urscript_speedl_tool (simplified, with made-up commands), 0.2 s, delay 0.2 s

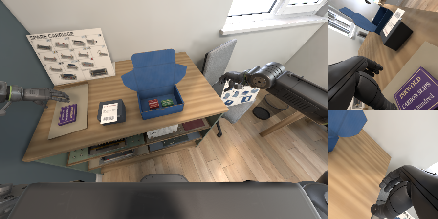R 309 397 431, -4 98 17, -27 -17 95, 36, tips 13 15 104, 18 63 105, 3 63 105, -11 63 102, -23 65 91. L -535 427 340, -5 96 28, -92 6 -38, 81, tips 12 11 103, 18 -89 104, 3 -89 105, -11 -90 102, -23 -85 87. Base. Head 0 54. Camera 1339, 0 81 58, 100 0 0

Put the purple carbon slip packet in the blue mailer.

right: speedl(in_tool([0.000, 0.000, 0.000, 0.00, 0.00, 0.00]), a=5)
right: rq_move(141)
right: set_thumb([0.000, 0.000, 0.000])
right: set_index([0.000, 0.000, 0.000])
right: set_middle([0.000, 0.000, 0.000])
right: set_ring([0.000, 0.000, 0.000])
right: set_little([0.000, 0.000, 0.000])
left: speedl(in_tool([0.044, 0.042, 0.141, -0.11, 0.00, 0.03]), a=5)
left: rq_move(0)
left: set_thumb([0.000, 0.000, 0.000])
left: set_index([0.000, 0.000, 0.000])
left: set_middle([0.000, 0.000, 0.000])
left: set_ring([0.000, 0.000, 0.000])
left: set_little([0.000, 0.000, 0.000])
set_base([0.000, 0.000, 0.00])
set_head([0.00, 0.00])
